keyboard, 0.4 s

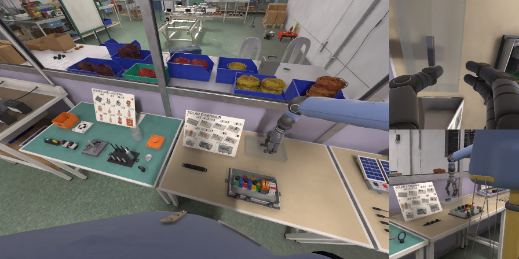R 502 772 489, -1 100 -2, -25 -2 -97, 43, tips 0 -34 177, 15 33 178, -15 32 178. Base. Camera 904, 0 77 64, 100 1 0

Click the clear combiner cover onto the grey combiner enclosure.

> d39 w47
